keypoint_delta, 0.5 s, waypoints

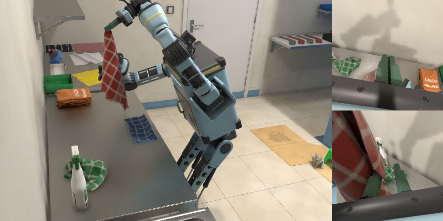R -296 645 1571, -18 18 -97, -98 0 18, 26. L -259 383 1540, -78 57 -25, -31 0 95, 2. Base. Camera 1887, 2 46 89, 100 -3 0

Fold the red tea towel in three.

R499496499 L500500500499500504502500496 B500500500
